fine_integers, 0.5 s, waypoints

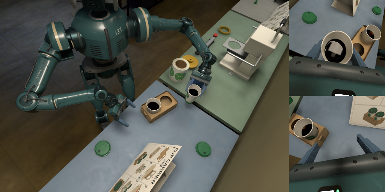R 425 5 928, 45 55 -70, 78 -63 1, 110. L 438 397 962, 47 -57 -68, -76 -65 1, 73. Base. Camera 824 -141 1769, -48 27 -83, 40 92 6
42463,529,92817,-23735,-11382,-9927,11000,43790,39728,96218,23581,-10819,10279,7309,0,0,0

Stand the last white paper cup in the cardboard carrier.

42433,519,92850,-23732,-11382,-9931,11000,37600,27998,96077,23583,-10807,10300,6917,0,-3,-1
